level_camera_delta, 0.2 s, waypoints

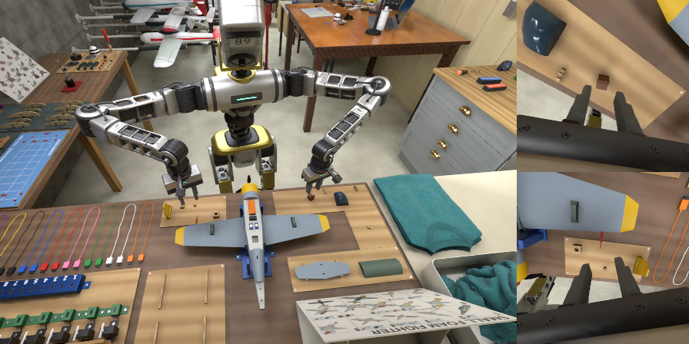R -235 675 519, 0 100 0, -90 0 -44, 36. L 223 782 650, 0 100 1, -89 0 -45, 35. Base. Camera 851, 0 72 69, 100 0 0

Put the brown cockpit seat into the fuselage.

R500501500498501499500 L500510500 B500500500
